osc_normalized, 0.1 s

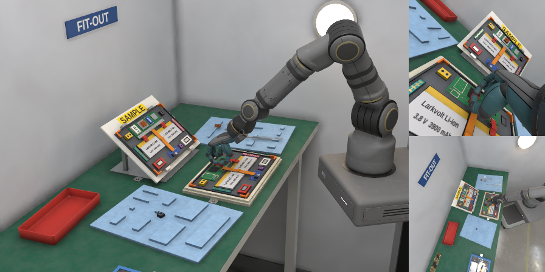R 481 -118 45, 5 5 -100, 78 -62 0, 0, tips 15 30 90, 16 46 92, 6 37 53. Base. Camera 716 1253 764, -13 -90 -41, -99 15 -3

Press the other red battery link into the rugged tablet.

[0.007, 0.043, -0.022, 0.002, 0.000, 0.022, 1.00, 0.000, 0.000, 0.000, 0.000, 0.000, 0.000, 0.000, 0.000, 0.000, 0.000, 0.000, 0.000]
